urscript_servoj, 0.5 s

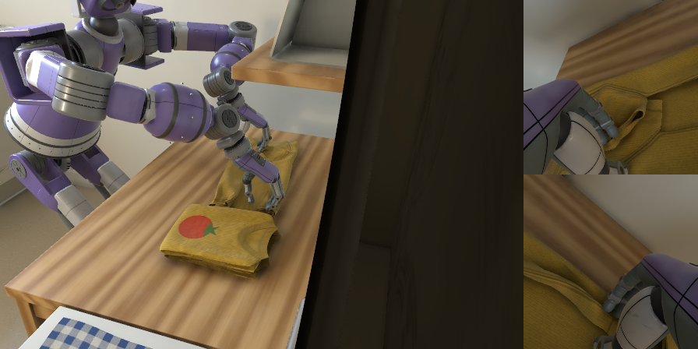R joints 131 34 -116 95 61 -47 65, 610 -98 26, -4 -1 -100, 97 22 -4, 30, tips 15 24 124, 21 69 125, 4 70 125, -12 70 121. L joints 120 45 -103 127 48 -95 117, 477 154 30, -3 -2 -100, -85 -53 4, 30, tips 15 -24 125, 21 -69 126, 4 -70 125, -13 -70 121. Torso joints 324. Base. Camera 939 -919 592, -32 81 -49, 92 39 3
servoj([2.2875, 0.5977, -2.0316, 1.6626, 1.0661, -0.8244, 1.1263]) # right
rq_move(174) # right
set_thumb([0.015, 0.024, 0.124]) # right
set_index([0.021, 0.069, 0.125]) # right
set_middle([0.004, 0.070, 0.125]) # right
set_ring([-0.012, 0.070, 0.121]) # right
servoj([2.0983, 0.7800, -1.8032, 2.2080, 0.8303, -1.6497, 2.0438]) # left
rq_move(174) # left
set_thumb([0.015, -0.024, 0.125]) # left
set_index([0.021, -0.069, 0.126]) # left
set_middle([0.004, -0.070, 0.125]) # left
set_ring([-0.013, -0.070, 0.121]) # left
set_torso([0.324])
set_base([0.000, 0.000, 0.0000])

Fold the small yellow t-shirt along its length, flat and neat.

servoj([2.3076, 0.6133, -2.0316, 1.6972, 1.1646, -0.8763, 1.0679]) # right
set_middle([0.004, 0.071, 0.125]) # right
servoj([2.0812, 0.7496, -1.7591, 2.2205, 0.9262, -1.6766, 2.0868]) # left
rq_move(175) # left
set_index([0.021, -0.070, 0.126]) # left
set_base([0.000, 0.000, -0.0001])
